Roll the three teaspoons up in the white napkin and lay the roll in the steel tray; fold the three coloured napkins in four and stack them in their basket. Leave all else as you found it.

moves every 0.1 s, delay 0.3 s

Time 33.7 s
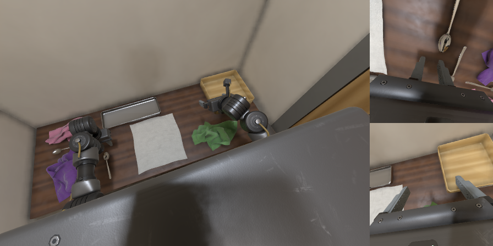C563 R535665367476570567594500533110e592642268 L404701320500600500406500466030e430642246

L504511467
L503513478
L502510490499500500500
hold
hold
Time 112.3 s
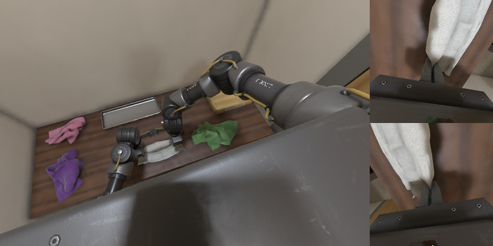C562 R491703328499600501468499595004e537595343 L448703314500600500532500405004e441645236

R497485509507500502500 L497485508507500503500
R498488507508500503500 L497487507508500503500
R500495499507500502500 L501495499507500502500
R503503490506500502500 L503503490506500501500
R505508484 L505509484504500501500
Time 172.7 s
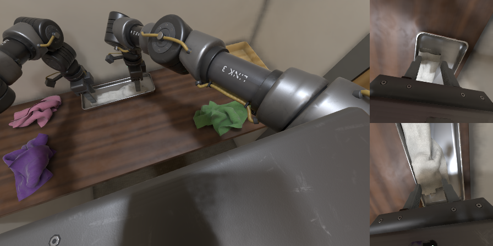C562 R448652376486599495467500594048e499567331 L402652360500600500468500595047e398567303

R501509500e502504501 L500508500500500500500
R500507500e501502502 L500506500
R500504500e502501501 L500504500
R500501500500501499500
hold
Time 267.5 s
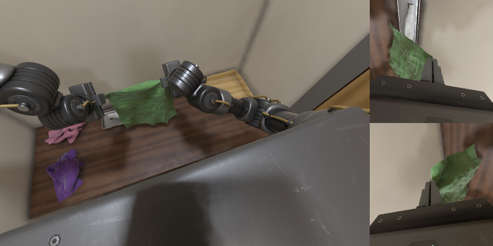C562 R486625362468570564523571434002e569625322 L428625342494569572478428566002e380537290

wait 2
R501507498 L501507499499499500500
R501515495498500500500 L502515496498499500500e499518502
R503523488496500499500 L505523488496499499500e498527503
R505527479493500498500 L508527480494499498500
R509526472493501497500 L510526473493499498500
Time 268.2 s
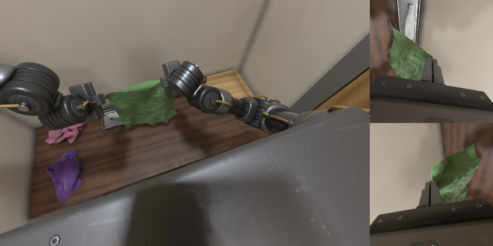C562 R486627361468570564523571434002e571626321 L428627341494569572477429567002e380540291

R511523468492501497500 L512523469492499498500
R512521469492500497500 L512521468491499499500
R511524469492500496500 L511523469491499499500e515516512
R510526470492500496500 L510525471491499499500e511525507
R509526471492501496500 L509527471491499499500e510526507
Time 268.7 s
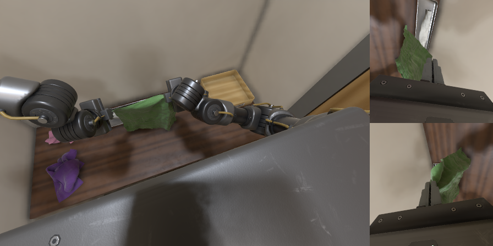C562 R490639349471578556525562426002e575630315 L433640330495577563474438574002e385549296

R508527471492501496500 L509527472491499499500e512522508
R510527472492500496500 L510527472491499499500e512520507
R511528472492500496500 L511528473491499499500e511522505
R510527473492500497500 L510528473491499499500e509523503
R509528474492501496500 L509528473491499498500e505524499
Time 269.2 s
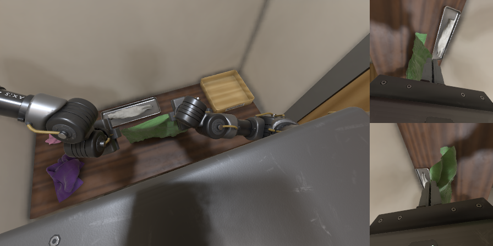C562 R495653334477587545528550418002e579634308 L438653315496586550472451582002e391561299

R507528474492501496500 L508527474492499498500e502528495
R506523479494501497500 L507523479493500499500e496532490
R505517485495500498500 L505517485495500499500e496525490
R503509492 L503509492
hold
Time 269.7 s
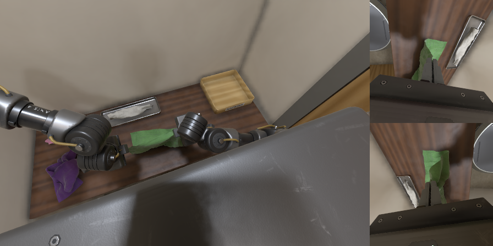C562 R499667321483593532530536412002e582638298 L442667301497593537469464588002e393574298

hold
L500500501
R500500500
hold
hold
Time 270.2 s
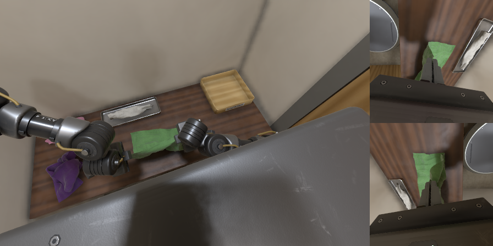C562 R500670318484594529530533411002e582639296 L443670298498594534469467589002e392577297

hold
hold
R498496507502500501500 L499493507502500500500
R495491514504499503500 L497484514505501500500
R491486522506498505500 L496473523509502500500
R489484526508498507500 L496466529512502501500
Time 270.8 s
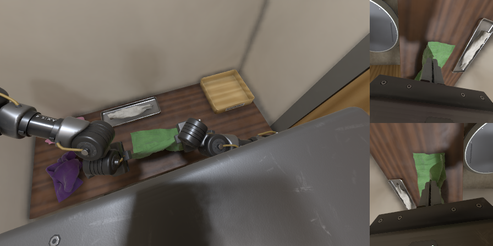C562 R500670318484594529530533411002e582639296 L443670299498594534469467589002e392577297

R488482529510498507500 L496462532514502501500
R489483529510498507500 L498461532515502501500
R490484528510498507500 L499460531514502500500e505467506
R489486526509498508500 L501459530513503501500e507467507
R488487524507498507500 L502458529511503501500e507460506
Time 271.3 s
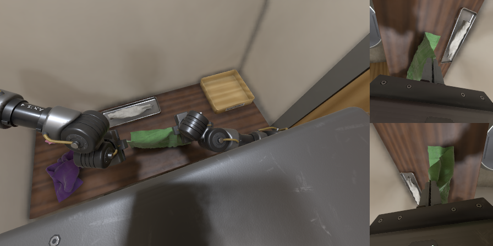C562 R495662332473587542529549418002e582637301 L441653313499584553472448581002e392564300

R487489520505497506500 L503459527510502500500e508456504
R485490519505497505500 L504460526509502500500
R484491518505498505500 L506460526508502501500
R483491518506498505500 L508459526508502501500
R483493516505497505500 L510459526508502500500
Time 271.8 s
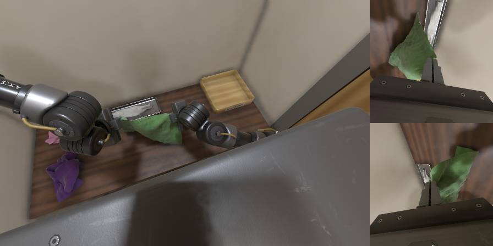C563 R489656343463578549527560425002e575642290 L442634327500574568475434571002e395544302

R482494514505497506500 L512458525508502500500
R482495511504498505500e460503465 L512460522508502500500
R485496509504498504500e474500481 L511466517506502500500
R489498506503498503500e484499489 L509476513505501500500
Re492500494 L505487508
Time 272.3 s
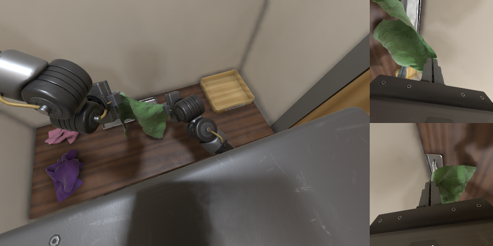C562 R480652351453570554524569431002e555646272 L447613340502564577479425563002e398529300

hold
R500500500
hold
hold
hold
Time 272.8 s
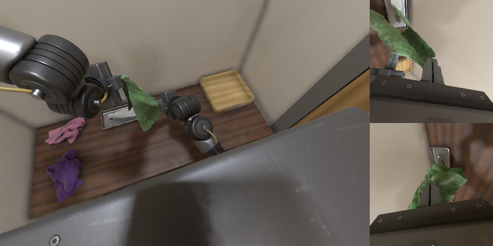C563 R476651353450567555523572434002e550646269 L450604344503559580479422559002e399525300

hold
hold
hold
hold
R500500499500500500538
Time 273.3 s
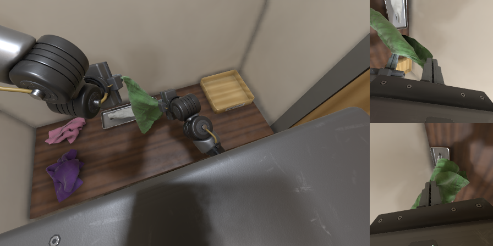C562 R476651353450567555523572434002e550646269 L450604344503559580479422559002e399525300

hold
hold
hold
hold
hold
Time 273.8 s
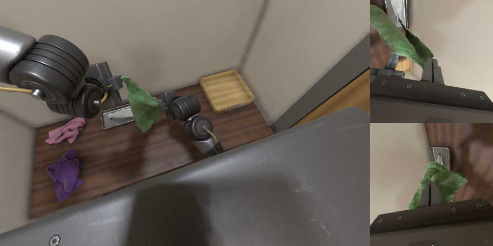C562 R476651353450567555523572434011e550646269 L450604344503559580479422559002e399525300

hold
hold
hold
hold
R504500499502497499500
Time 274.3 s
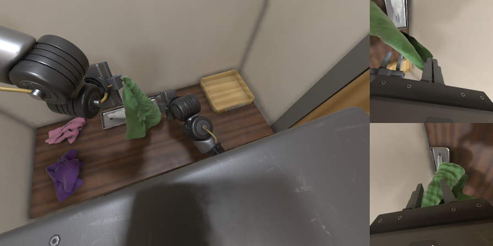C562 R476651353450567555523572434040e550646269 L450604344503559580479422559002e399525300

R509500499505494497500
R514499497507490494500
R518498497509486493500
R519500496510484492500e488498485
R518502494510485492500e508501504
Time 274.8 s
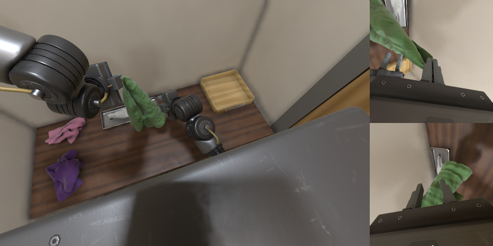C562 R479651353449566555529574439040e550646265 L450604344503559580479422559002e399525300

R517501496510484491500e522503520 L500500500
R516501497510484491500e523502523
R513501498510484492500
R510502498510484493500
R508501498511484494500
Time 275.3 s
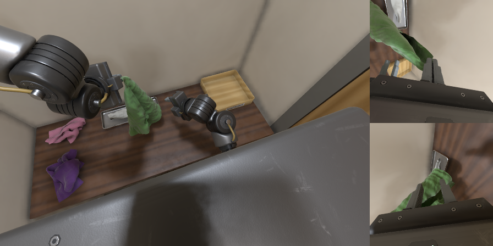C562 R488651351444564552553576463040e553646266 L450604344503559580479422559002e399525300

R508501498512485494500
R508501499512485494500
R507502499512485495500
R507502499512485495500
R507503499512485495500
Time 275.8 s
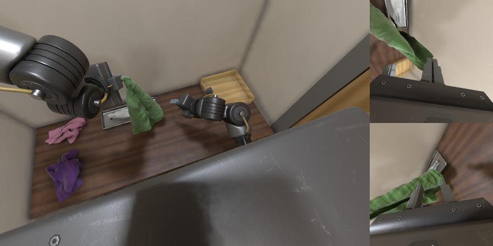C562 R493652350438561549568573495040e566646272 L450604344503559580479422559002e399525300

R507503499512485494500
R507504499512485494500
R506504499513485495500
R506504499513485495500
R505504499512485495500
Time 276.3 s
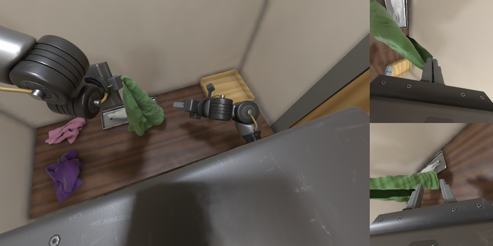C562 R497653349431558544572564528040e575645274 L450604344503559580479422559002e399525300

R505505499512485494500
R504506499512485495500
R504506499512485495500
R504506499512485495500
R504506499512486495500e507497507
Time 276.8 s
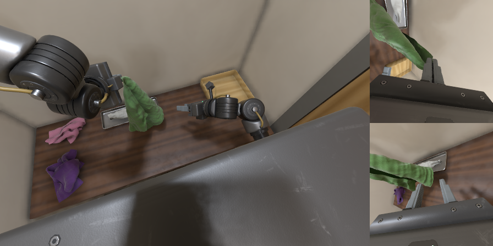C562 R500656349426556537565547560040e583644277 L450604344503559580479422559002e399525300

R503506500513486496500
R502506500512486499500
R501508500512486503500
R501510500512486506500
R501511500512486508500
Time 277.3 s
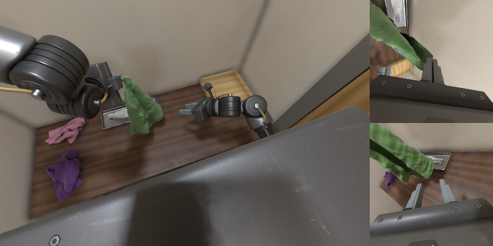C562 R501659349421554530549526583040e587642280 L450604344503559580479422559002e399525300

R501512499512486508500
R500514500512486508500
R499514500512487508500
R499512500509489507500
R500509500507492505500
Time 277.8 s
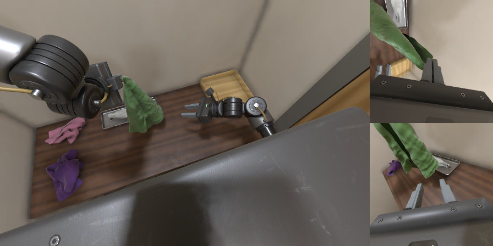C562 R502664349410539518524511596040e590641282 L450604344503559580479422559002e399525300

R500505500
hold
hold
hold
hold
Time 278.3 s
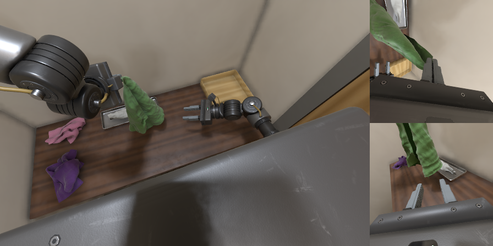C563 R501669349405529509509500600040e590639287 L450604344503559580479422559002e399525300

hold
hold
hold
hold
hold
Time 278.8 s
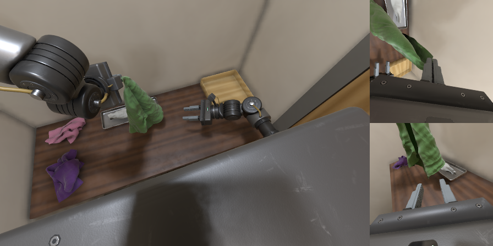C562 R501669349405529509510500600040e590639287 L450604344503559580479422559002e399525300

hold
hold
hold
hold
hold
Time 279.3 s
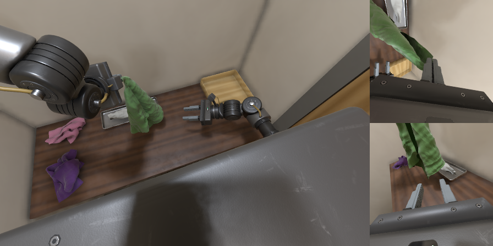C562 R501669349405529509510500600040e590639287 L450604344503559580479422559002e399525300

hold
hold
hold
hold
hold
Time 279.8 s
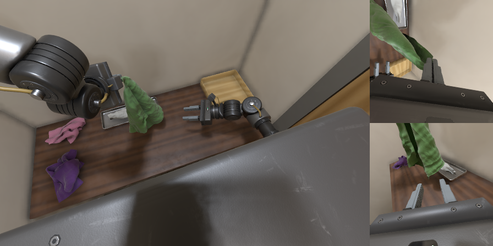C562 R501669349405529509510500600040e590639287 L450604344503559580479422559002e399525300

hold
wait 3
L500500500500503503500
L500500500500505507500
L500499499500508511500
L500499499501510514500
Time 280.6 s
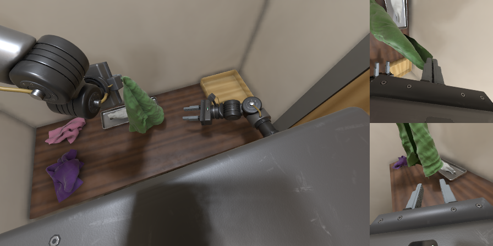C562 R501669349405529509510500600040e590639287 L450604344504559580481421559002e399525300

L501499499501511515500e502496500
L501500500501511515500
L500499500501511515500
L500499499501511515500
L500499499500511515500
